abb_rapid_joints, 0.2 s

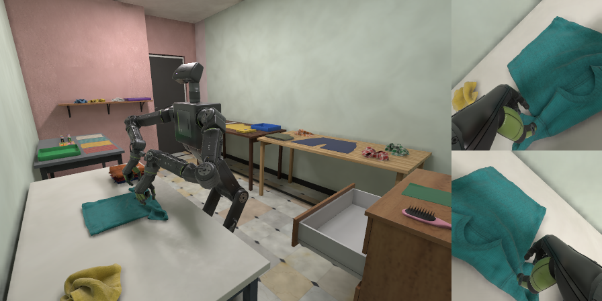R joints 76 45 -107 123 44 -73 91, 371 -140 852, -27 0 -96, 96 -1 -27, 18, tips 15 24 124, 16 70 125, 6 43 74, -10 40 66, -21 39 59. L joints 38 40 -61 122 33 -92 65, 381 135 855, -26 1 -96, -96 0 26, 18, tips 15 -24 124, 15 -70 125, 7 -44 74, -10 -40 66, -21 -39 59. Torso joints 463. Base. Camera 642 1142 1370, -57 -78 -27, -81 59 -2
T_ROB_R: MoveAbsJ [76.2,44.9,-107.1,123.5,43.6,-72.9,90.5], vmax, fine, tool0;
T_ROB_R: g_MoveTo 18.0;
T_ROB_R: Set_thumb [15.0,23.5,124.3];
T_ROB_R: Set_index [15.6,69.5,125.2];
T_ROB_R: Set_middle [6.1,43.4,74.3];
T_ROB_R: Set_ring [-9.6,40.0,65.7];
T_ROB_R: Set_little [-21.4,38.6,59.3];
T_ROB_L: MoveAbsJ [38.3,40.3,-61.3,121.6,33.0,-92.4,65.0], vmax, fine, tool0;
T_ROB_L: g_MoveTo 18.4;
T_ROB_L: Set_thumb [15.0,-23.5,124.3];
T_ROB_L: Set_index [15.4,-70.2,125.4];
T_ROB_L: Set_middle [6.6,-43.8,74.2];
T_ROB_L: Set_ring [-10.0,-40.5,66.1];
T_ROB_L: Set_little [-21.4,-38.6,59.4];
Set_torso [462.7];
Set_base [0.0,0.0,0.0];

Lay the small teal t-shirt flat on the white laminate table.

T_ROB_R: MoveAbsJ [73.9,42.7,-107.4,121.2,43.7,-72.5,90.9], vmax, fine, tool0;
T_ROB_R: g_MoveTo 17.9;
T_ROB_R: Set_thumb [15.2,23.8,124.3];
T_ROB_R: Set_index [15.5,69.7,125.2];
T_ROB_R: Set_middle [6.1,43.4,74.4];
T_ROB_R: Set_ring [-9.7,39.9,65.7];
T_ROB_R: Set_little [-21.2,38.6,59.3];
T_ROB_L: MoveAbsJ [37.1,37.8,-62.6,118.9,32.2,-92.0,65.3], vmax, fine, tool0;
T_ROB_L: g_MoveTo 18.3;
T_ROB_L: Set_thumb [15.2,-24.1,124.3];
T_ROB_L: Set_index [15.3,-69.4,125.4];
T_ROB_L: Set_middle [6.6,-43.7,74.2];
T_ROB_L: Set_ring [-10.0,-40.5,65.4];
T_ROB_L: Set_little [-21.1,-38.7,59.4];
Set_base [0.0,-0.1,0.0];
